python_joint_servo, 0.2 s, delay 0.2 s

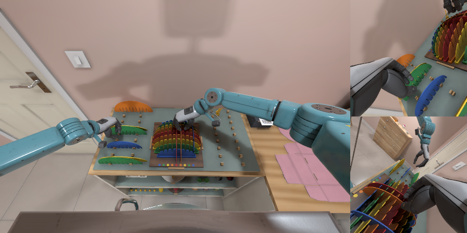R joints 65 25 -89 73 103 -45 -56, 462 -35 173, 1 6 -100, 2 100 6, 11, tips 14 33 124, 20 59 125, 4 59 125. L joints 30 59 -58 106 31 -41 41, 443 276 155, 5 -3 -100, -96 28 -5, 15, tips 15 -32 124, 21 -62 125, 4 -62 125. Torso joints 476. Base. Head 0 52. Camera 100 0 726, 61 0 -79, 0 -100 0
right.servo_j([1.139, 0.432, -1.550, 1.281, 1.792, -0.788, -0.971])
right.gripper.move(0.011)
right.move_thumb(0.014, 0.033, 0.124)
right.move_index(0.020, 0.059, 0.125)
right.move_middle(0.004, 0.059, 0.125)
left.servo_j([0.527, 1.037, -1.019, 1.857, 0.537, -0.715, 0.718])
left.gripper.move(0.015)
left.move_thumb(0.015, -0.032, 0.124)
left.move_index(0.021, -0.062, 0.125)
left.move_middle(0.004, -0.062, 0.125)
torso.move(0.476)
base.move(0.000, 0.000, 0.000)
head.move(-0.001, 0.908)

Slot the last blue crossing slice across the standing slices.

right.servo_j([1.160, 0.709, -1.584, 1.551, 1.686, -0.636, -0.702])
right.gripper.move(0.020)
right.move_thumb(0.015, 0.029, 0.124)
right.move_index(0.021, 0.064, 0.125)
right.move_middle(0.004, 0.064, 0.125)
left.servo_j([0.431, 0.906, -0.959, 1.824, 0.310, -0.918, 0.985])
left.gripper.move(0.016)
left.move_thumb(0.015, -0.031, 0.125)
left.move_index(0.021, -0.063, 0.126)
left.move_middle(0.005, -0.062, 0.125)
head.move(-0.003, 0.907)
